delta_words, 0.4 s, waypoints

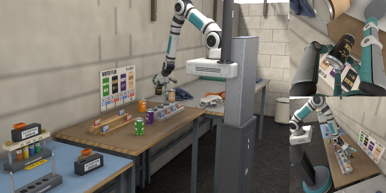R 110 455 2480, -25 69 68, -94 0 -35, 49, tips 0 -32 146, 101 -33 140, 20 28 147, -18 26 146, -100 -33 140. Base. Camera 656, 0 21 98, 100 0 0

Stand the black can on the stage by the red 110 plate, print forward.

R right 4 down 2 near 73 tipnear 1 ccw 27 tipright 1 close 15t500514494i500500500m494489496r505491496l499500499 B500500500
